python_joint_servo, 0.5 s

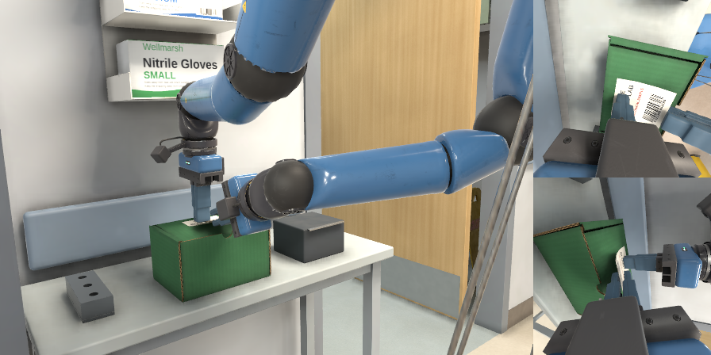R joints -47 6 78 -67 -56 -8, 548 34 134, 92 -14 -37, 37 -6 93, 9. L joints -20 39 51 -1 -87 -79, 626 22 121, 4 0 -100, -99 15 -4, 0. Torso joints 781. Base. Camera -74 509 333, 71 -68 -16, -69 -72 -3
right.servo_j([-0.815, 0.102, 1.362, -1.176, -0.973, -0.138])
right.gripper.move(0.009)
left.servo_j([-0.345, 0.676, 0.882, -0.010, -1.523, -1.377])
left.gripper.move(0.000)
torso.move(0.781)
base.move(0.000, 0.000, 0.000)

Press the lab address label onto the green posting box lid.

right.servo_j([-0.861, -0.031, 1.569, -1.145, -1.042, -0.194])
right.gripper.move(0.030)
left.servo_j([-0.352, 0.618, 1.011, -0.013, -1.595, -1.370])
